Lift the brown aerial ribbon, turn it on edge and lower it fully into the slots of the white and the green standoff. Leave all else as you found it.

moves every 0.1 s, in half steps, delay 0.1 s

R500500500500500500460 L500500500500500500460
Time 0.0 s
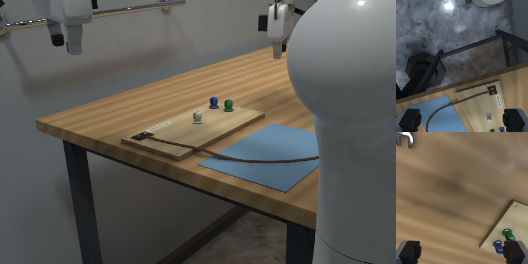C521 R549554517498600499470499405080e648444486 L449528419500600500449500586080e537435349

R498500499500502500460 L503502502500502500460
R499498497497506501460 L511504504498506499460
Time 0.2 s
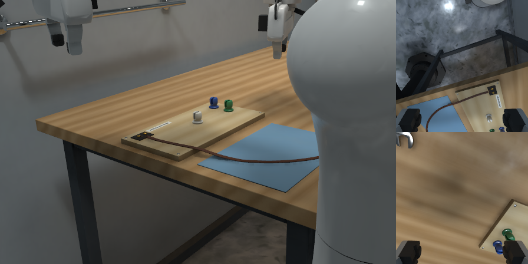C521 R549553517498600499469499405080e648444486 L450529419500600500450500586080e537435349

R498496492495512502500 L525510509497514501500
R497494489492518502460 L538516514496522500469
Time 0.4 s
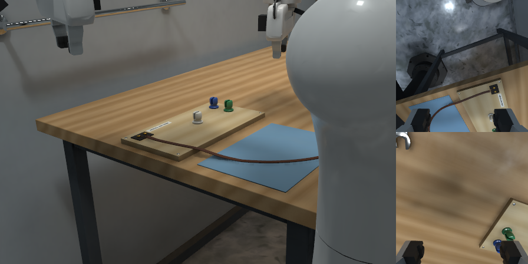C521 R549553516497600497465496406052e648443486 L452530420500600499454501589041e538435349

R495492484489524503477 L549524519496528500500
R495492481489530503500 L557532521496532500500
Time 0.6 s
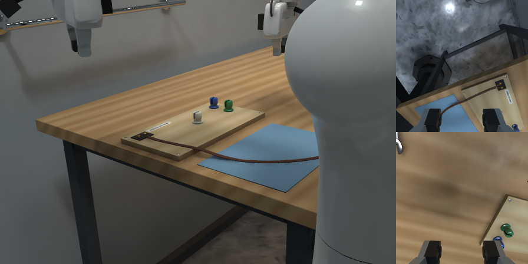C521 R548553515496600495459494409040e648443486 L456531422500600498461502592040e539435349

R492492477487532502500 L562536524497536501500
R492492477486532501500 L563540527498536503500
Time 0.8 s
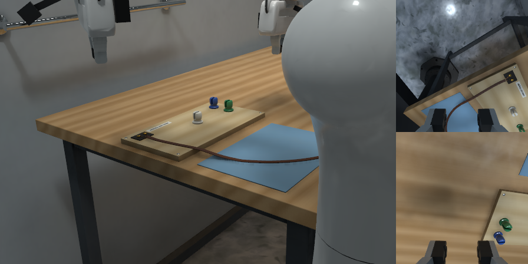C521 R547551512494599490446488417029e649443485 L464536425499600496477504597030e540435349

R493492480486532501500 L564546525500536504500
R493490480486530501500 L562548524502536505500
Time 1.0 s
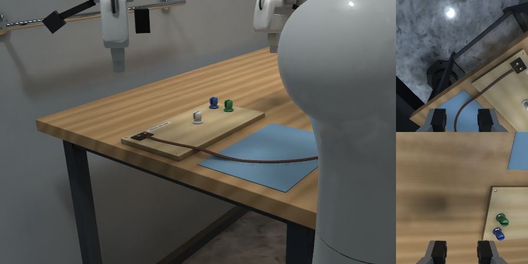C521 R547550510492599485436483425029e649443484 L471541428497600496491504599030e541435349

R492492477486530501500 L560550525503534506500
R493494480484532500500 L560554525504534509500
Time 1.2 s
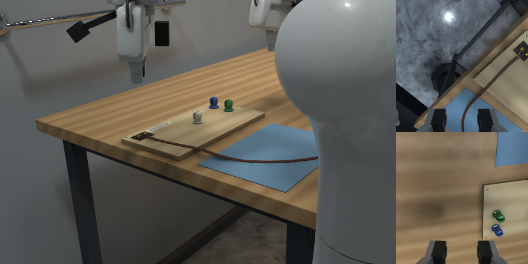C521 R546550507490598481427479435029e649442484 L478546430494600497504503600030e541435350

R494494478485532498500 L560558525506534510500
R493494480485530498500 L558560524506534513500
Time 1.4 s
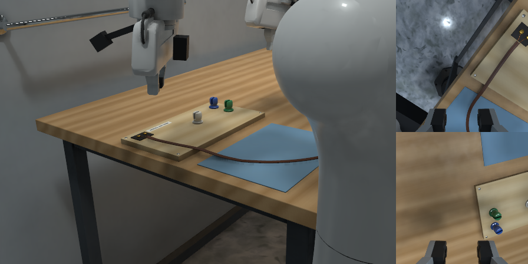C521 R545549506488597477421477443029e649442483 L483551432491600499514502599030e541435350

R492494477483528497500 L556560523507534516500
R493494480483530497500 L553562523507532516500
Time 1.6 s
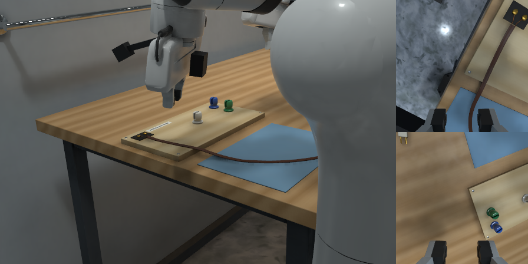C521 R544548503485595472414474457029e650442483 L491559436484599504530501595030e540435355

R493496480484530496500 L547560522508528514500
R493496480482528495500 L541550516506524513500
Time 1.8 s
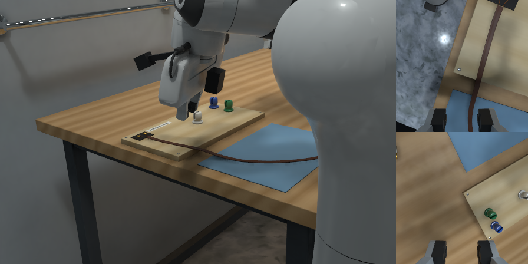C521 R544548500483593468409473469029e650442483 L496566438479597509540500592030e536436360

R491496479482526495500 L532540513506518510500
R493496480482528495500 L522530510505512507500
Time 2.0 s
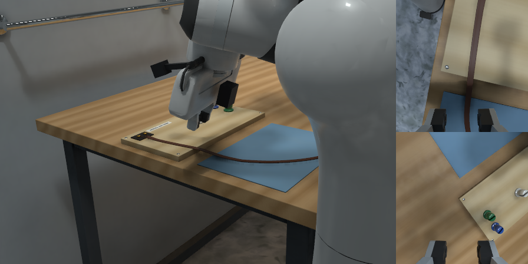C521 R543547498482591464406473481029e649442483 L500570440476596512547501588030e533437363

R494496478483528493500 L511518504505508503500
R494496478482528492500 L503508502
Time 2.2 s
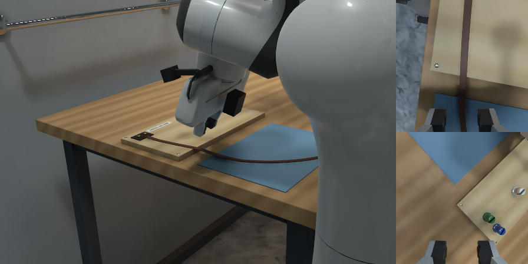C521 R542547496480589460403475493029e649442482 L502572440474596514550500587030e531438365

R493498480480528491500
R493500480480528491500
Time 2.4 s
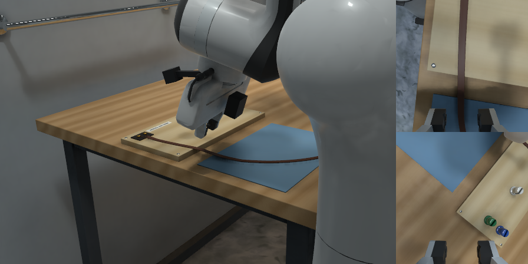C521 R541547493478587455402479506029e649442483 L502573441475596515550500587030e530438365

R493498480482526492500
R494498478480526491500 L498500499
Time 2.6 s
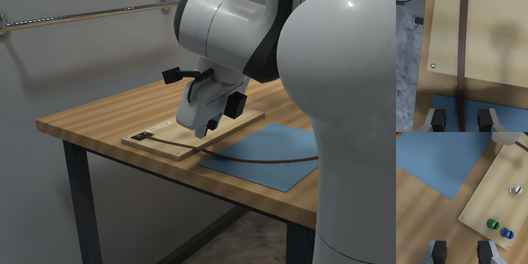C521 R540546491476584452403483518029e649442483 L502573440475596515550500587030e530438365

R493500480478526490500
R493500480479526488500
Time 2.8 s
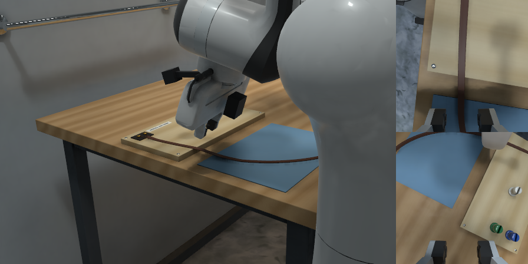C521 R540546489475582449404487526029e649442483 L501573440475596515550500587030e530438365

R493500480479526488500
R492500477479524488500
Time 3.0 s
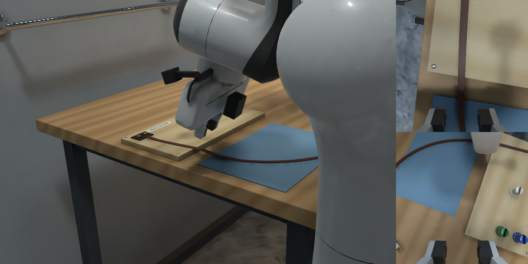C521 R539546487473578444408496539029e648443484 L501573440475596515550499587030e530438365

R494502478479524488500
R493500480480524486500
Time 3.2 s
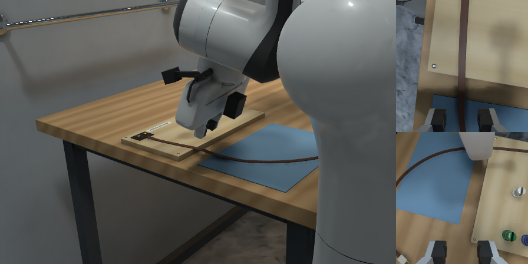C521 R538546485472576441411502546029e648443484 L501573440475596515550500587030e530438365

R494500478478522485500
R493502480478522485500
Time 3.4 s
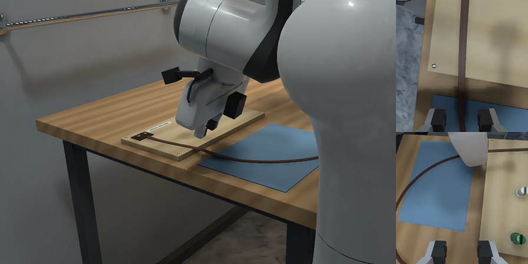C521 R537546482470572437417513555029e647444484 L501573440475596515550500587030e530438365

R495504481480522486500
R494502483481518489500
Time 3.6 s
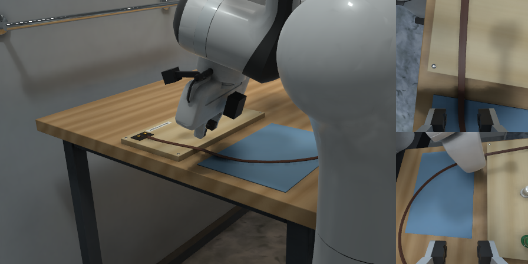C521 R537547480468569435424522561029e646444485 L501573440475596515550500587030e530438365

R494502485484512491500
R498502492490508494500
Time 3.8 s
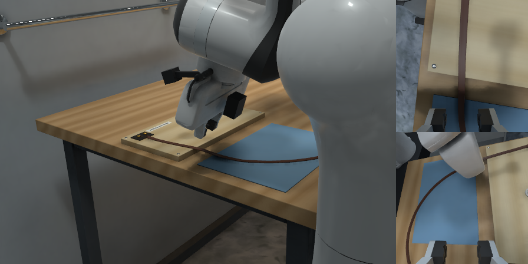C521 R536547478467566432428529563029e646444486 L501573440475596515550500587030e530438365

R498500495495506497500
hold
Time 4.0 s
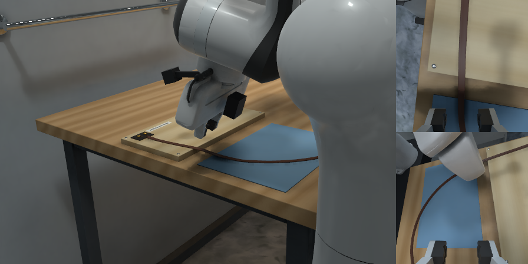C521 R536547477466564431430531564029e645445486 L501573440475596515550500587030e530438365

hold
hold
L499508502
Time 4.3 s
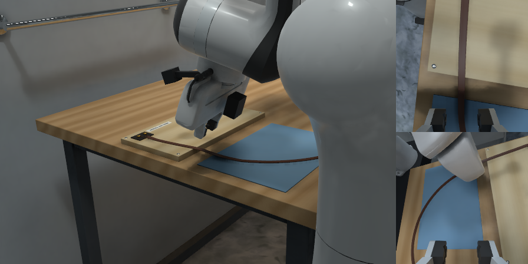C521 R536547477466564431430531564029e645445486 L501573440475596515550500587030e530438365

L497518501
L495528502
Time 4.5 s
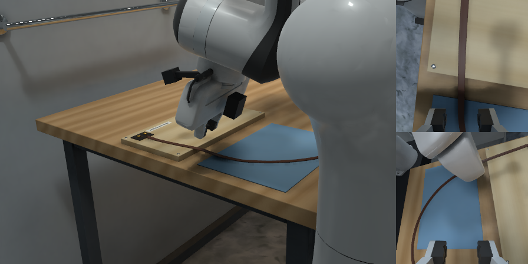C521 R536547477466564431430531564029e645445486 L501574441475596515550500587030e528439367

L494534503
L494536503500502500500
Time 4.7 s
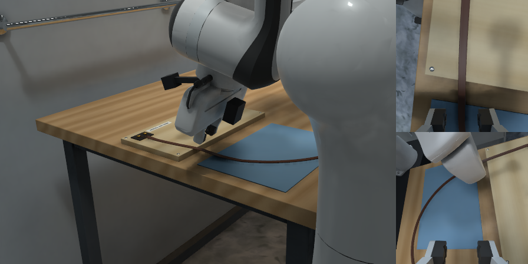C521 R536547477466564431430531564029e645445486 L501576441475596515550500587030e526440369

L495532502
L497522501
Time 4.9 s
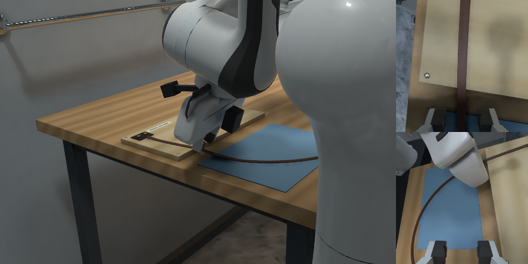C521 R536547477466564431430531564029e645445486 L500581441475596515550500586030e521443373

L499512502
L499504502
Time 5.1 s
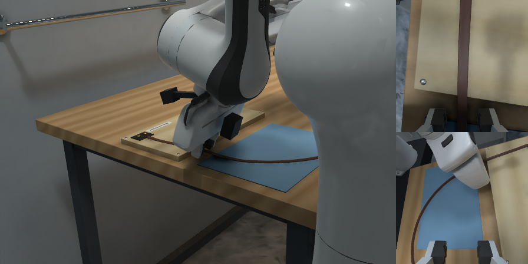C521 R536547477466564431430531564029e645445486 L500583441475596515551500586030e520444375

hold
hold
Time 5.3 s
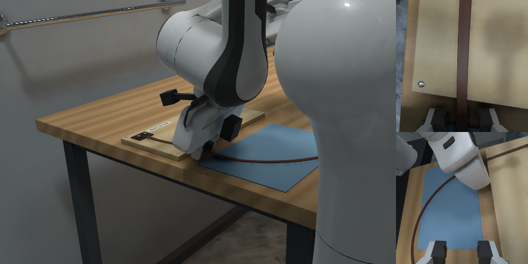C521 R536547477466564431430531564029e645445486 L500583441475596515551500586030e520444375

L500500500500500500476
hold
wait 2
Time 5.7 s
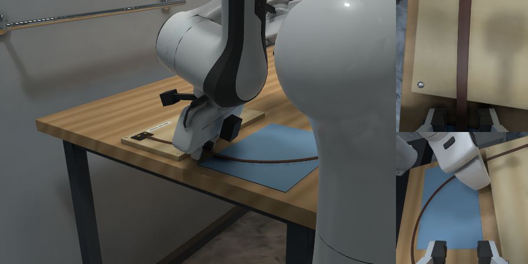C521 R536547477466564431430531564029e645445486 L500583441475596515551500586030e520444375

hold
hold
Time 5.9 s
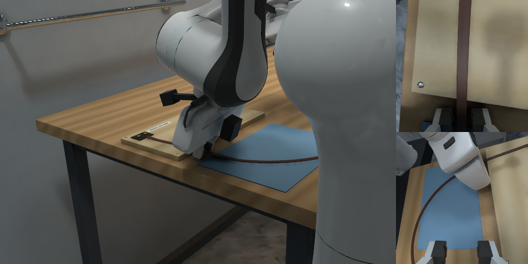C521 R536547477466564431430531564029e645445486 L500583441475596515551500586007e520444375

hold
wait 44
R499502497498502496500 L500494500499500497500
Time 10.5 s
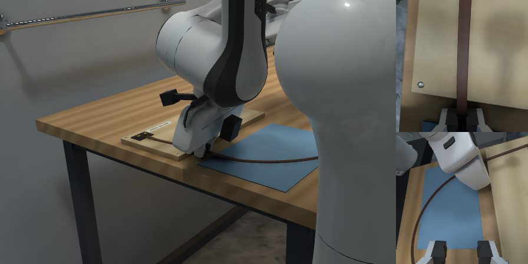C521 R536547477466564431430531564029e645445486 L500583441475596515551500586007e520444375

R498502495494506494500 L500488500499500493500
R497502489489510491500 L499480502503500486500
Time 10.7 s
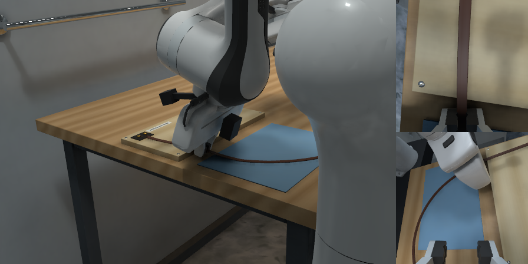C521 R536547477466564431431533564029e645445486 L500582441476596515551499586007e520443375

R496502486485512489500 L498476503506500481500
R496502486485510489500 L497474505506500481500
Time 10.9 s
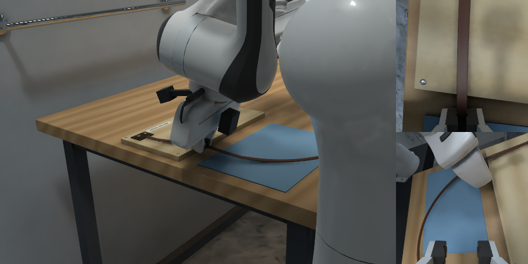C521 R535548476466562429435539566029e645445486 L500580442483597516551495586007e520443373

R497502489487510490500 L495478504506500485500
R496502491489510491500 L494480503507500488500
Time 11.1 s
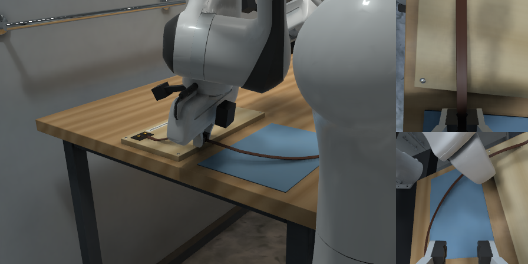C521 R535548474465559427441546566029e644446487 L499577442491598519550488586007e521441369

R497504489489510491500 L492480502507500488500
R497504489487510490500 L493480501506500485500
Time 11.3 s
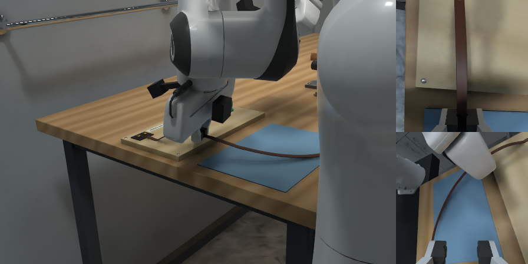C521 R535548473464557426445551566029e644446488 L498575443496597522550483585007e521440366

R495504488485510489500 L492480502508498482500
R494502487485510489500 L492478507511498481500
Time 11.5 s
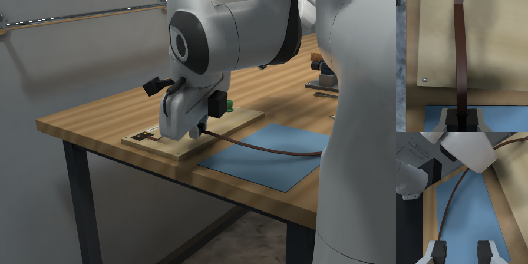C521 R534548472464555425449556566029e643446488 L498573443500597524549479585007e520440364

R494504483483512486500 L491474508514498480500
R495506481478514483500 L487470511516496477500
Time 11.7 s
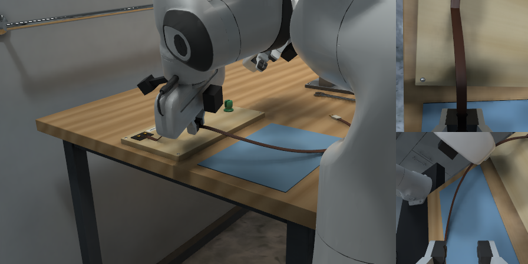C521 R534549470463552423456564564029e642447489 L497570444509595530546470584007e513441356

R492508477476516482500 L481470512518496473500
R490508476476516482500 L480472514520496472500
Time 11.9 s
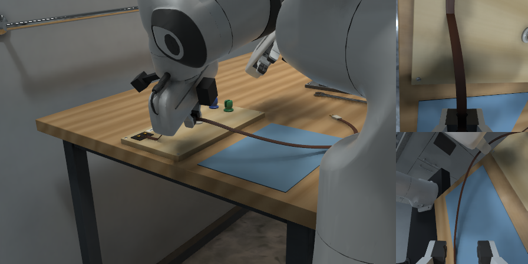C521 R533550468462548421463570561029e641448490 L496568445515593534542463583007e509442352

R487512470479512484500 L480474514520494472500
R483518465485508487500 L480478514520494472500
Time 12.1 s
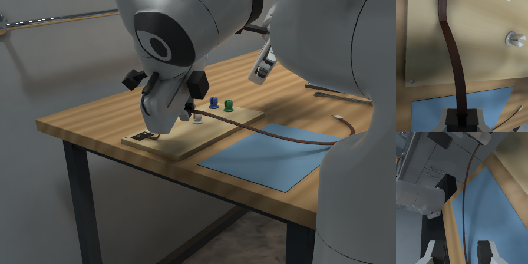C521 R532551465461544419472578556029e640449491 L493564446524588542537452580007e501446344

R479520456489506491500 L481480512518494476500
R476522452494504494500 L483486509515494478500
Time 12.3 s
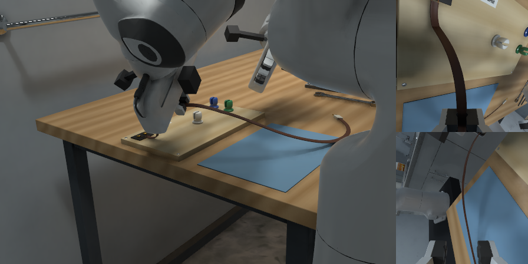C521 R529553459461541418478583552029e636452493 L491562448533580550528441576007e491454334

R482518462 L491488508512496484500
R487514474 L493492505509498489500
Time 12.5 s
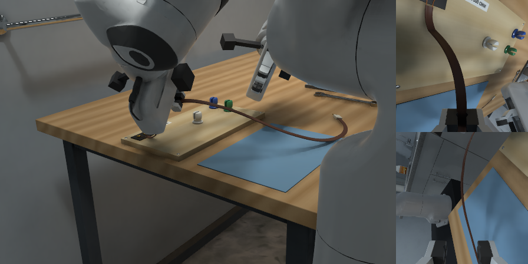C521 R527555456461541418479583551029e634453493 L490560449536577553524437574007e489456331

R494508485 L496496502
R497502494
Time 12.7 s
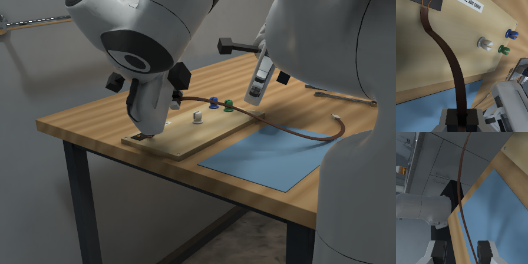C521 R526556453461541418479583551029e632455493 L489560449538574555521435573007e486460328

hold
hold
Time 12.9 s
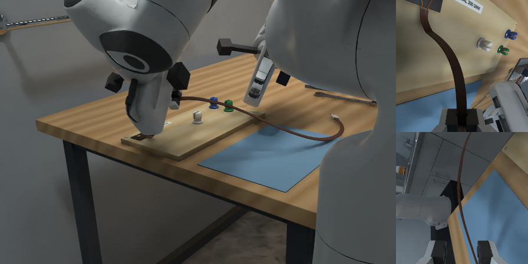C521 R526556453461541418479583551029e632455493 L489560449538574555521435573007e486460328

R501500498
R498504492499502502500
R492508482500504504500
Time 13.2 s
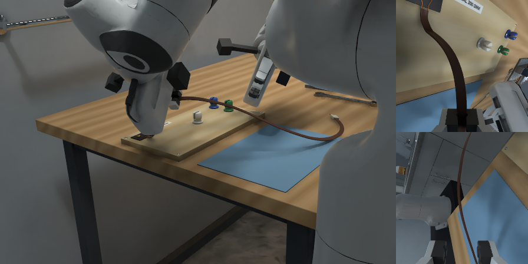C521 R526556453460541418479583551029e632455493 L489560449538574555521435573007e486460328

R485514469498506508500
R482518458498510512500
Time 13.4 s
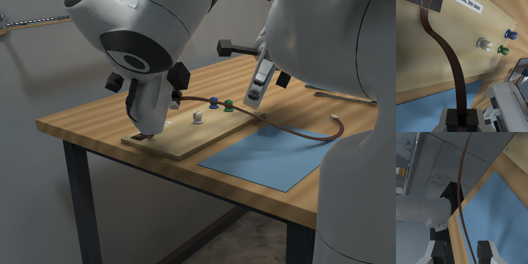C521 R525558450458540418478583552029e630457493 L489560449538574555521435573007e486460328

R479522451498510512500 L500500500
R477522450499508511500
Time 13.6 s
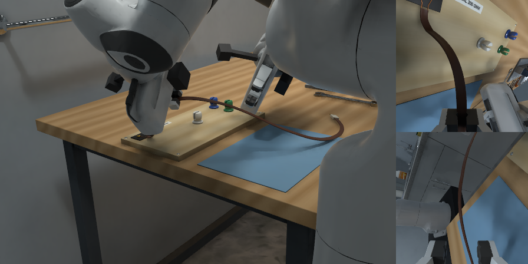C521 R523560445453537420476582551029e627459494 L489560449538574555521435573007e486460328

R479518460499508506500
R485512473498506503500
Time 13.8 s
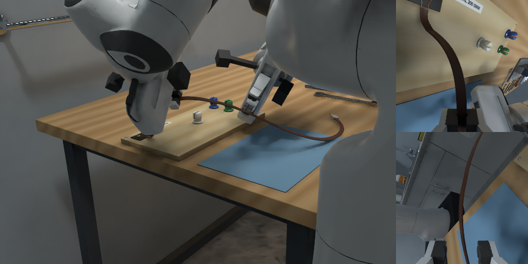C521 R521562441451535420474582552029e626461494 L489560449538574555521435573007e486460328

R488506484
R493504492
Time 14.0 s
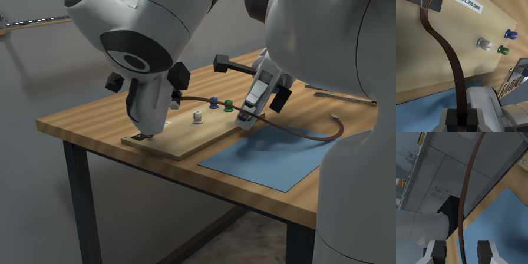C521 R519563437448533421474582552029e623463494 L489560449538574555521435573007e486460328

hold
hold
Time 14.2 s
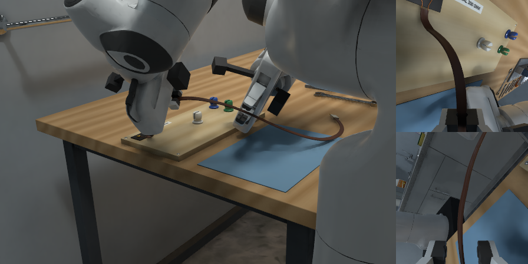C521 R518563437448533421474582552029e623464494 L489560449538574555521435573007e486460328

R500500500500500500470
R500500500
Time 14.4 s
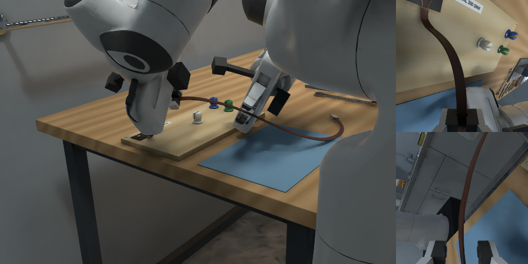C521 R518563437448533421474582552029e623464494 L489560449538574555521435573007e486460328

hold
hold
hold
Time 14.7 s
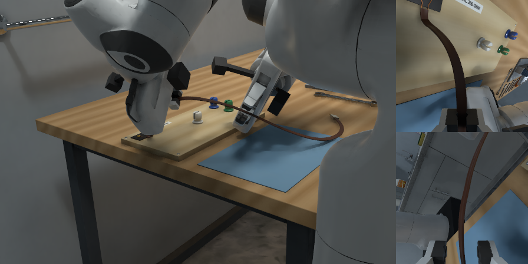C521 R518563437448533421474582552015e623464494 L489560449538574555521435573007e486460328

hold
hold
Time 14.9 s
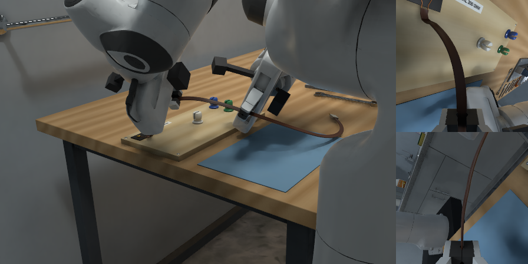C521 R518563437448533421474582551001e623464494 L489560449538574555521435573007e486460328

hold
hold
